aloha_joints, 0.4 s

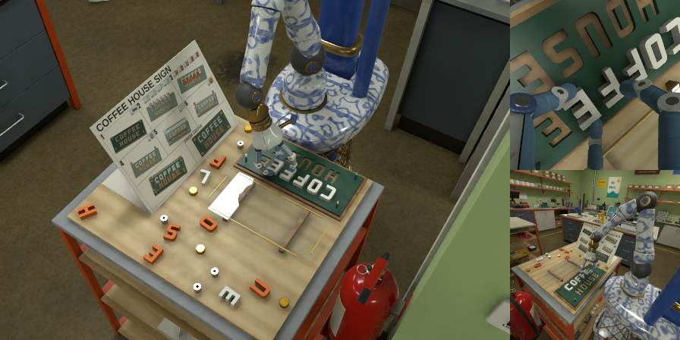R joints 45 14 47 132 22 41 -44, 380 96 49, -2 41 -91, 88 44 19, 55, tips 0 -33 147, 35 20 146, -28 17 147. Torso joints 484. Base. Camera 1211 525 1209, -53 -32 -79, -54 84 1
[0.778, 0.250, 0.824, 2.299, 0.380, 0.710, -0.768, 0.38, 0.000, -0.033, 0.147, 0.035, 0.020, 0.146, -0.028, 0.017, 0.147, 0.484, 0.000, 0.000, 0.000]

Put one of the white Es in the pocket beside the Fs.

[0.777, 0.251, 0.823, 2.300, 0.379, 0.707, -0.767, 0.37, 0.000, -0.031, 0.147, 0.035, 0.020, 0.146, -0.028, 0.015, 0.146, 0.484, 0.000, 0.000, 0.000]
